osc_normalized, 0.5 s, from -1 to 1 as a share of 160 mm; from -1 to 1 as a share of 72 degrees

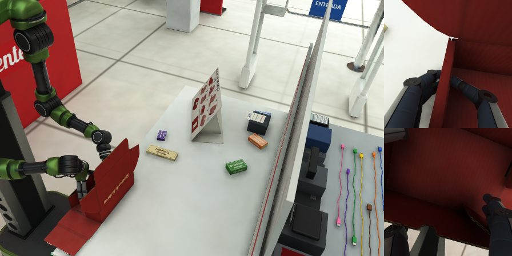R 412 -5 43, 12 1 -99, 36 -93 3, 126, tips 0 -76 145, 12 74 147, -12 73 147. L 533 137 25, 68 9 -73, 5 -100 -7, 3, tips 0 11 142, 12 -9 145, -12 -10 145. Base. Camera 1170 -736 1261, -26 72 -65, 92 38 6

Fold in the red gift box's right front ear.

[0.001, -0.003, -0.003, 0.000, 0.000, 0.000, -1.00, 0.000, 0.000, 0.000, 0.000, 0.000, 0.000, 0.000, 0.000, 0.000, 0.000, 0.000, 0.000, 0.000, 0.000, 0.000, 1.00, 0.000, 0.000, 0.000, 0.000, 0.000, 0.000, 0.000, 0.000, 0.000, 0.000, 0.000, 0.000]
